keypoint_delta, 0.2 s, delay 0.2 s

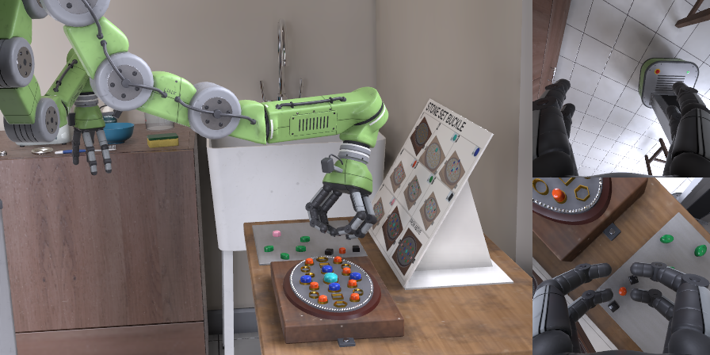R 112 497 1601, -27 90 -34, -79 0 62, 21, tips 18 -18 130, 18 18 130, -18 19 130, -18 -19 131. L -458 455 2163, 0 100 0, 48 0 -88, 126, tips 18 74 147, 18 -74 147, -18 -74 147, -18 74 147. Base. Camera 541, -1 23 97, 100 4 0

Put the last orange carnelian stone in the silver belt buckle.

R502515502491500508501500505t500500501i500500500m500500501r500500500 L500500499500500501500499501
